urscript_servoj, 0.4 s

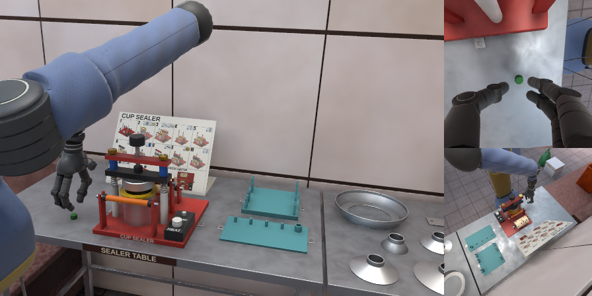R joints 110 18 -122 123 -55 3 21, 573 14 65, -2 7 -100, -98 17 3, 35, tips 0 -29 176, 15 28 178, -15 28 178. Torso joints 610. Base. Camera -452 -700 659, 93 20 -32, 22 -97 4
servoj([1.9188, 0.3089, -2.1240, 2.1495, -0.9621, 0.0492, 0.3669])
rq_move(197)
set_thumb([0.000, -0.029, 0.176])
set_index([0.015, 0.028, 0.178])
set_middle([-0.015, 0.028, 0.178])
set_torso([0.610])
set_base([0.000, 0.000, 0.0000])

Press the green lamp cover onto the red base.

servoj([1.9026, 0.3070, -2.1344, 2.1460, -0.9538, 0.0248, 0.3618])
set_base([0.000, 0.000, -0.0001])
